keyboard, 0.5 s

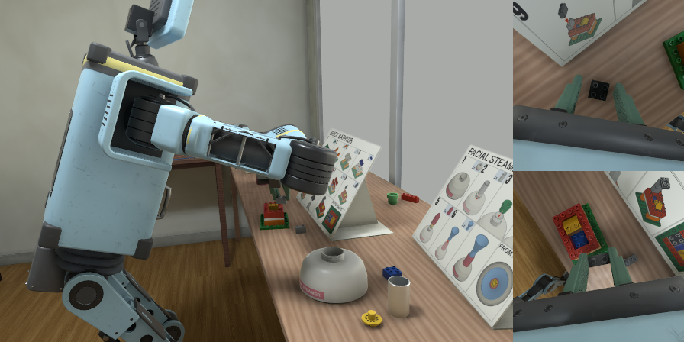R 52 365 1151, 12 88 46, 97 0 -25, 30. L 68 438 1421, 28 93 -25, -66 0 -75, 47. Base. Camera 478, -2 24 97, 100 7 0

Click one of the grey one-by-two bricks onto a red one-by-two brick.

R> a24 f22 w25 q12 x30
